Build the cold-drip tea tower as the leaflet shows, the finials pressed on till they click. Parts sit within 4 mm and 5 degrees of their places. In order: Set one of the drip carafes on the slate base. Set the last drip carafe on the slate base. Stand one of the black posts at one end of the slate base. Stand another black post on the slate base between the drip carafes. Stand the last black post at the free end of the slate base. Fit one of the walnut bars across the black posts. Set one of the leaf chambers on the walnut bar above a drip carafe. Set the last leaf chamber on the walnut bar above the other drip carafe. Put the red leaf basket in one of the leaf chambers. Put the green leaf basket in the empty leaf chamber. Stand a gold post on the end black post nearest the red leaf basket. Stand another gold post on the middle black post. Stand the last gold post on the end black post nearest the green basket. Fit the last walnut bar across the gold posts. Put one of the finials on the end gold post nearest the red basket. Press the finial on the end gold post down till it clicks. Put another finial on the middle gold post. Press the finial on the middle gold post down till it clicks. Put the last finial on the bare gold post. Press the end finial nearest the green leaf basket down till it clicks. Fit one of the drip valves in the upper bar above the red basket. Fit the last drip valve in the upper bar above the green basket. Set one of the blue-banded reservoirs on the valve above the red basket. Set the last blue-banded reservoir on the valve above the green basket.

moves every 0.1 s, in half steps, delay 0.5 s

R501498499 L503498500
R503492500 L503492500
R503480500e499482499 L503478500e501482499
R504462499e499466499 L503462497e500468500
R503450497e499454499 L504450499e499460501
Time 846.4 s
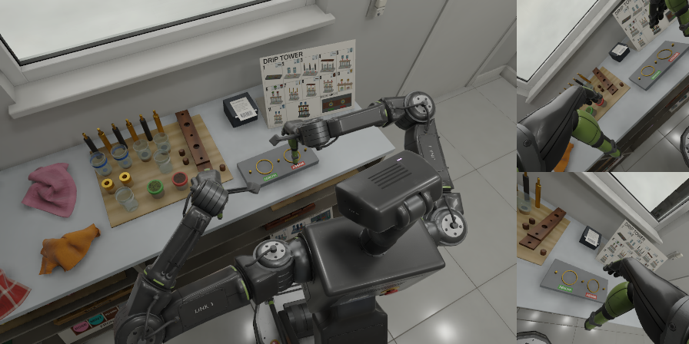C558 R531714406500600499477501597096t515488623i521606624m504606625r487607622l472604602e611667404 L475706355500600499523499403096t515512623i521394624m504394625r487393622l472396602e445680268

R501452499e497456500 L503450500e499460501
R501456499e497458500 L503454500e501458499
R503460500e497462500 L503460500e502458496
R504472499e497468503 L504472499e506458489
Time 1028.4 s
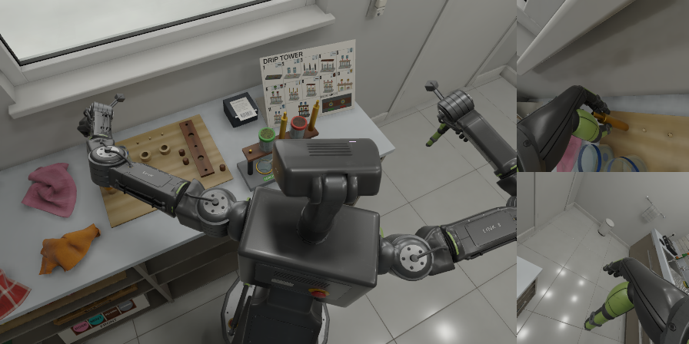C558 R649699405499600499593501537096t515488623i521606624m504606625r487607622l472604602e661663328 L357752443498600498587501451014t515470624i524441626m506441625r490459557l478459551e408681363

L551402488500508500500
L567396484500512500500
L586406484500516500500
L600424481499518499500
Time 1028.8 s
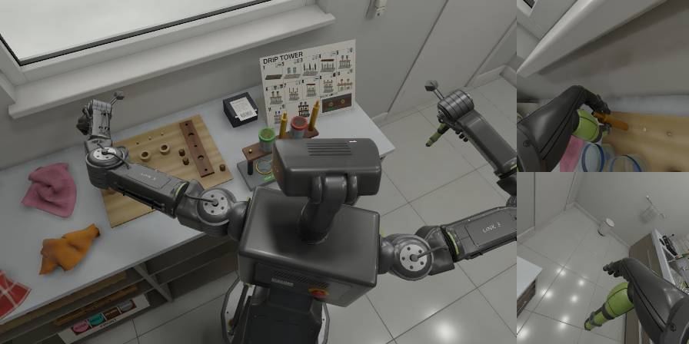C558 R649699405499600499593501537096t515488623i521606624m504606625r487607622l472604602e661663328 L359746442498600498587501450014t515470624i525441626m506441625r490458556l478458551e406680359

L614444479499520499500
L626458477500522500500
L631468477500524500500e499510484
L633470476499524499500e500506494
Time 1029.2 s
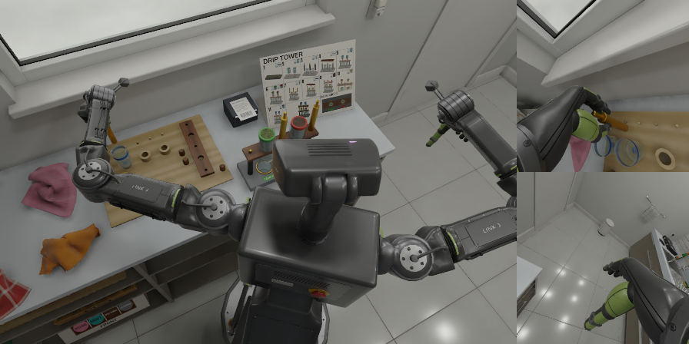C558 R649699405499600499593501537096t515488623i521606624m504606625r487607622l472604602e661663328 L370728440498600499583502445014t515470624i525441626m506441625r490457555l478458551e403679351

L634470474497524497500e504502507
L634470474499524499500
L635470476499524499500
L634470474499524499500
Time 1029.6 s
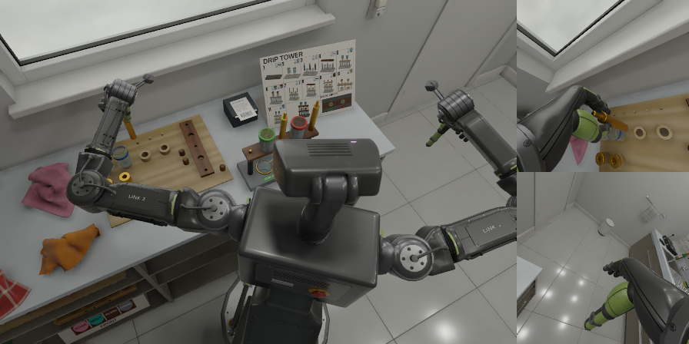C558 R649699405499600499593502537096t515488623i521606624m504606625r487607622l472604602e661663328 L398716436497600501573503431014t515470624i525441626m506441625r490457555l478458551e402681343

L633470476499524499500
L633472476499524499500
L633472476499524499500
L634470474497522500500
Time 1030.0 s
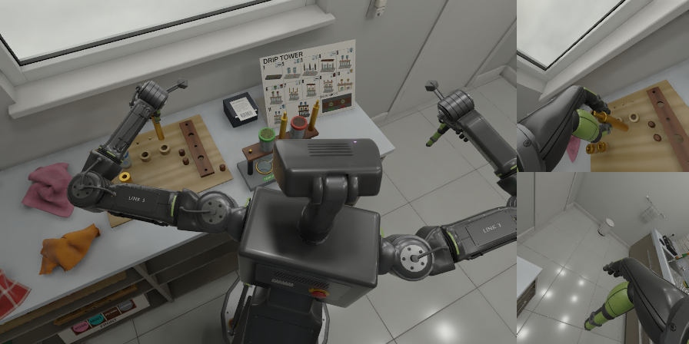C558 R649699405499600499593501537096t515488623i521606624m504606625r487607622l472604602e661663328 L422710431497600501561503421014t515470624i525441626m506441625r490457555l478458551e402681344

L634470474497524500500e542448584
L631470474499524499500
L628470474499522499500
L621472475499522499500
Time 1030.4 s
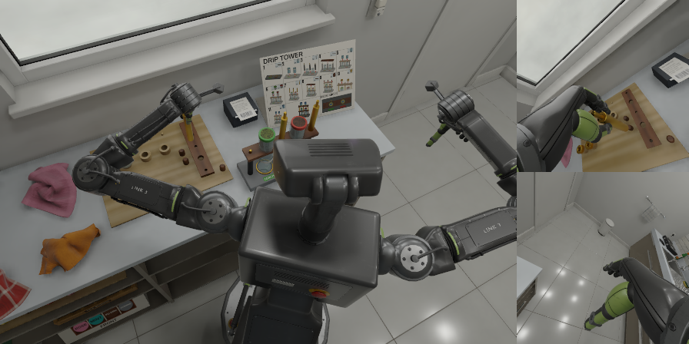C558 R649699405499600499593501537096t515488623i521606624m504606625r487607622l472604602e661663328 L450704426497600502547503412014t515470624i525441626m506441625r490457555l478458551e404677353

L604476480499520499500
L580480483500514500500t503484495i497510496e556460546
L544488489500508500500
L514494495
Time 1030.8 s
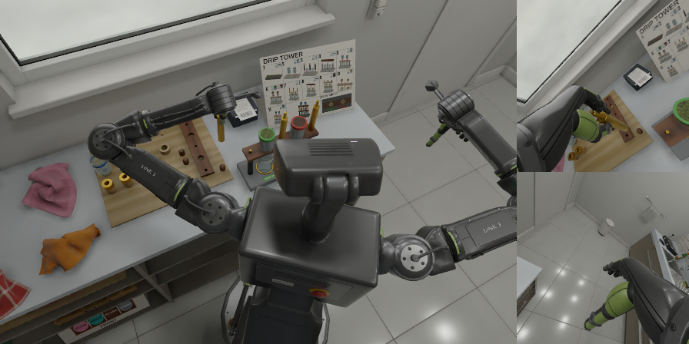C558 R650699405499600499593501537096t515488623i521606624m504606625r487607622l472604602e661663328 L481698420497600502530503405014t515470624i525441626m506441625r490457555l478458551e416664375

hold
hold
hold
hold
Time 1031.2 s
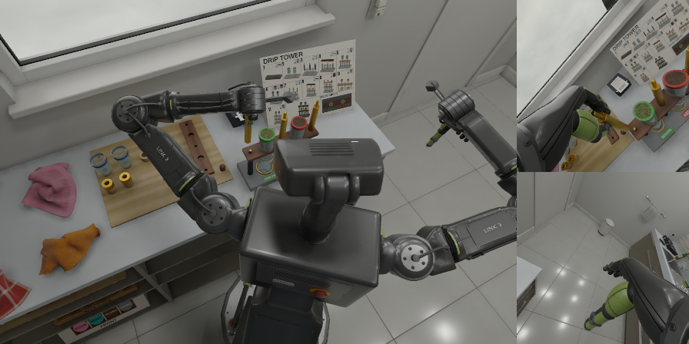C558 R650699405499600499593502537096t515488623i521606624m504606625r487607622l472604602e661663328 L498694417496600503519503402014t515470624i524441625m506441625r490457555l478458551e428656386

hold
L499500499
hold
L496498498
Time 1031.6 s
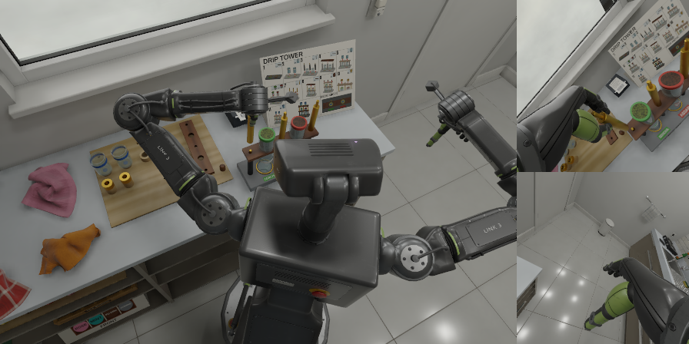C558 R650699405499600499593502537096t515488623i521606624m504606625r487607622l472604602e661663328 L498694417497600503519503402014t515470624i524441625m506441625r490457555l478458551e428656386

hold
hold
L499518499500500497500
L499538499500500494500
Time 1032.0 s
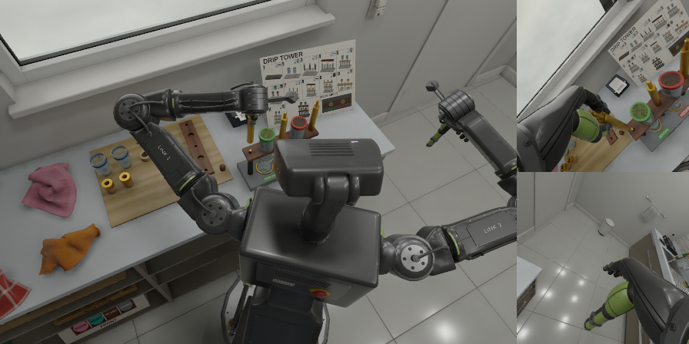C558 R650699405499600499593502537096t515488623i521606624m504606625r487607622l472604602e661663328 L498694417497600503519503402014t515470624i524441625m506441625r490457555l478458551e428656386

L497544500500500494500
L497538500
L497534500500500497500
L500530497
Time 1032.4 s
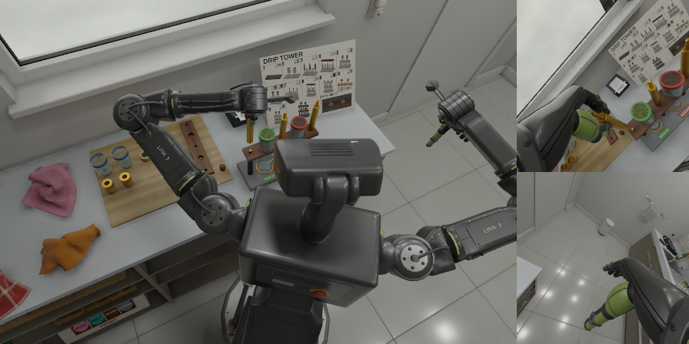C558 R650699405499600499593502537096t515488623i521606624m504606625r487607622l472604602e661663328 L498694417497600503519503402014t515470624i524441625m506441625r490457555l478458551e428656385

L499516496
hold
L499498499t502484495m500506498
hold
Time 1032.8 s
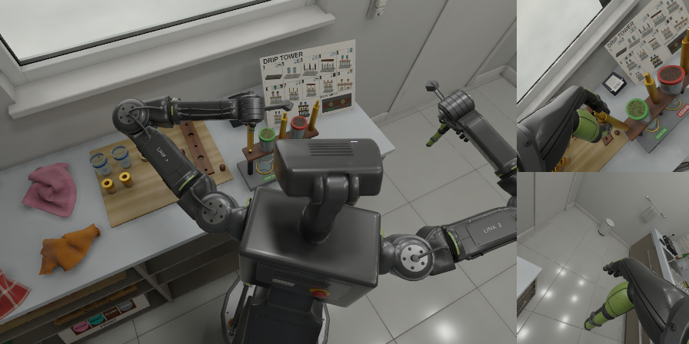C558 R650699405499600499593502537096t515488623i521606624m504606625r487607622l472604602e661663328 L498704418500600502519502402014t515470624i524441625m506441625r490457555l478458551e426661385

hold
L499498499
L497500500
L496504498
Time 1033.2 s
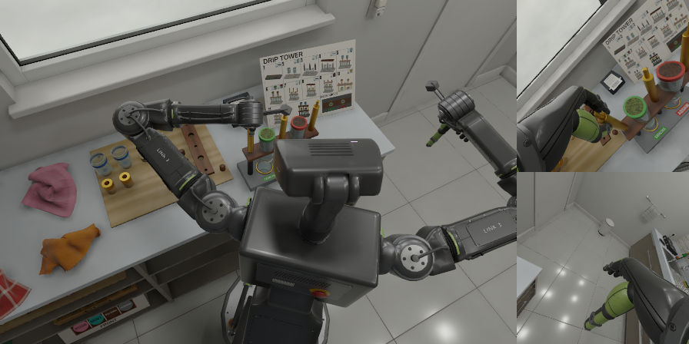C558 R650699405499600499593502537096t515488623i521606624m504606625r487607622l472604602e661663328 L498707417501600502519502402014t515470624i524441625m506441625r490457555l478458551e425663385

L497506497
L499506499
L499506499
L500506497
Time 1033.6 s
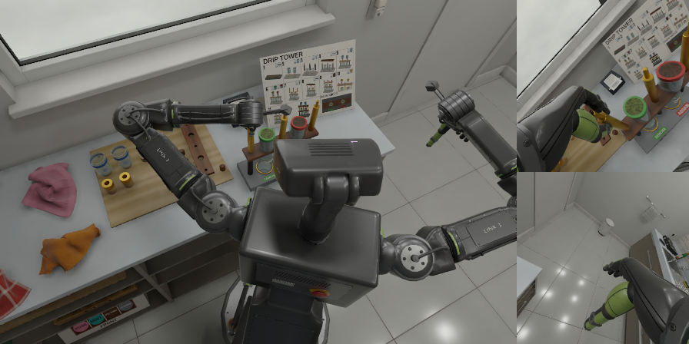C558 R650699405499600499593502537096t515488623i521606624m504606625r487607622l472604602e661663328 L498707418501600502519502402014t515470624i524441625m506441625r490457555l478458551e425663385

L500508497
L500508497
L499508499
L499506499
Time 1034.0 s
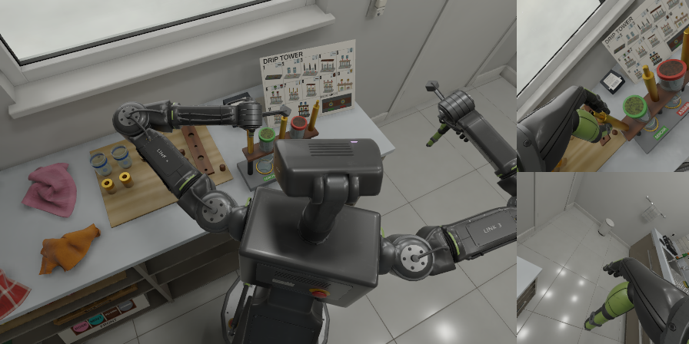C558 R650699405499600499593502537096t515488623i521606624m504606625r487607622l472604602e661663328 L498709418501600502519502402014t515470624i524441625m506441625r490457555l478458551e425664385

L497504497
hold
hold
L499502499
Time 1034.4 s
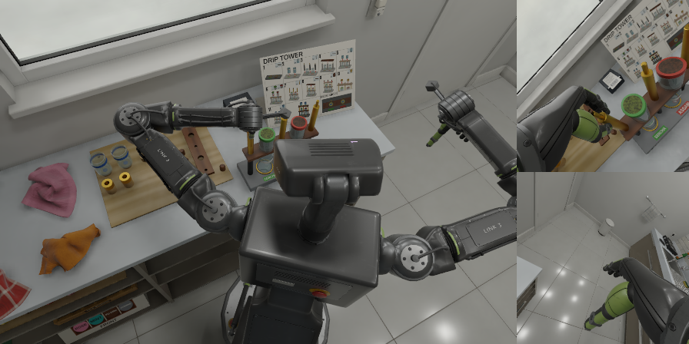C558 R650699405499600499593502537096t515488623i521606624m504606625r487607622l472604602e661663328 L498711418501600502519502402014t515470624i524441625m506441625r490457555l478458551e425665385

hold
Lt501488497i499507498m500505498
Lt500496499i500502499m500502499
L499500499t500501500i500499500m500499500
L499498499t500503500i500497500m500497500
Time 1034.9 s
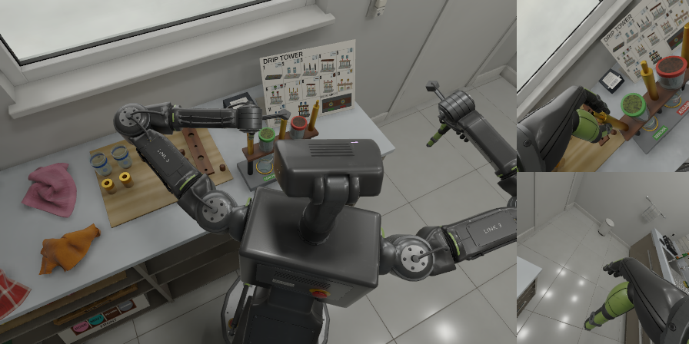C558 R650699405499600499593502537096t515488623i521606624m504606625r487607622l472604602e661663328 L498712418501600503519502402014t515470624i524441625m506441625r490457555l478458551e425666385

L497496497t500505500i500495500m500495500
L499486496t500516500i501481500m500480500r500502504l500502504
L499472499t500526500i499473500m500474500l500501503e500484497
L494454503500496500500t501529500i499468500m500469501r500502507l501502506e502476496
L490438507500492500500t500521500m500476500e504474496
L480438516500486500500i500487499r500500502l500500503e503478494
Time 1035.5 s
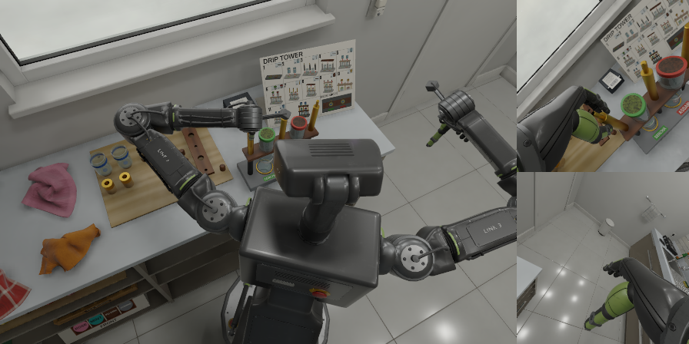C558 R650699405499600499593502537096t515488623i521606624m504606625r487607622l472604602e661663328 L498712418501600502519502402019t515473625i524439625m506439625r490457555l478458551e425666385

L468448524500478500500r500500502l500500502
L458468531499470501500r500500502l500500502
L453484535499466501500l501501502
L453498538500466500500r500500502
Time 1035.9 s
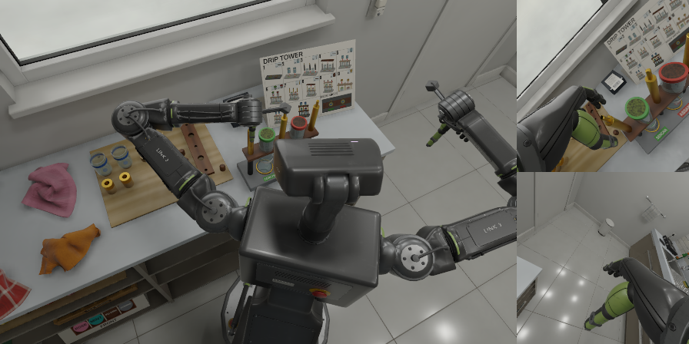C558 R650699405499600499593502537096t515488623i521606624m504606625r487607622l472604602e661663328 L497705418501600502521502402077t515501625i524408626m507409626r490459561l478460555e425663385

L452510536500464500500
L452524533499464501500r500501501
L453536532499464501500
L456546532500464500500
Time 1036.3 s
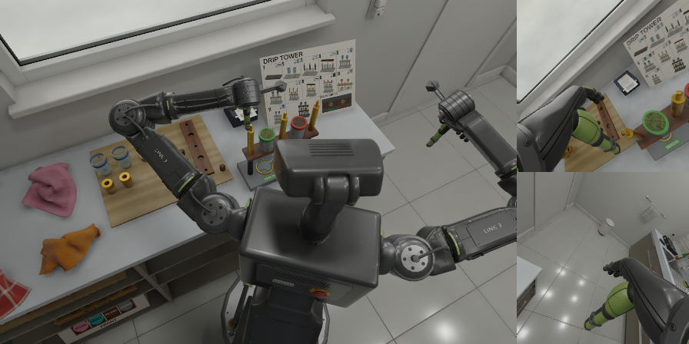C558 R650699405499600499593502537096t515488623i521606624m504606625r487607622l472604602e661663328 L490696424500600502538502408092t515507625i524400625m507400626r490459564l478460558e425659384

L456554529500464500500e503514506
L455558528499464501500
L456556527501466501500
L459558527501466501500
